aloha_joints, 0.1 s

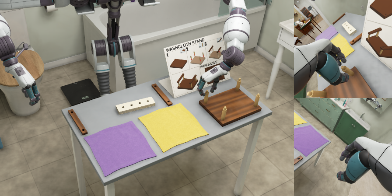R joints 78 94 -64 107 99 -52 -12, 578 -554 1119, 0 1 -100, 92 39 0, 40, tips 21 28 153, 34 88 155, 9 89 154. L joints 93 75 -101 103 121 -54 -78, 542 381 911, 0 0 -100, -4 100 0, 37, tips 21 -29 153, 34 -87 155, 9 -87 155. Torso joints 530. Base. Camera 1981 -495 2221, -72 26 -64, 32 95 2
[1.622, 1.314, -1.766, 1.791, 2.107, -0.943, -1.367, 0.31, 0.021, -0.029, 0.153, 0.034, -0.087, 0.155, 0.009, -0.087, 0.155, 1.361, 1.635, -1.121, 1.869, 1.722, -0.903, -0.206, 0.33, 0.021, 0.028, 0.153, 0.034, 0.088, 0.155, 0.009, 0.089, 0.154, 0.530, 0.000, 0.000, 0.000]

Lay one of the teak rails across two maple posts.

[1.644, 1.328, -1.745, 1.820, 2.097, -0.971, -1.325, 0.31, 0.021, -0.029, 0.153, 0.034, -0.088, 0.155, 0.009, -0.086, 0.155, 1.361, 1.634, -1.121, 1.869, 1.722, -0.903, -0.206, 0.33, 0.022, 0.028, 0.153, 0.034, 0.088, 0.154, 0.010, 0.089, 0.155, 0.530, 0.000, 0.000, 0.000]
